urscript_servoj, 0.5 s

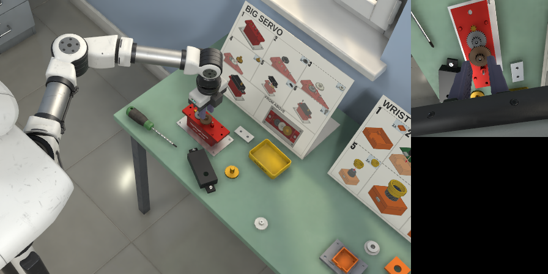R joints -40 94 96 92 86 84 -137, 792 -51 112, 1 0 -100, 100 -7 1, 24. Torso joints 585. Camera 7 -647 1494, 43 33 -84, 66 -75 5
servoj([-0.7001, 1.6476, 1.6726, 1.5993, 1.5050, 1.4645, -2.3981])
rq_move(199)
set_torso([0.585])

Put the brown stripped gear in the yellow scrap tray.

servoj([-0.6929, 1.6161, 1.7070, 1.5951, 1.5386, 1.4306, -2.4021])
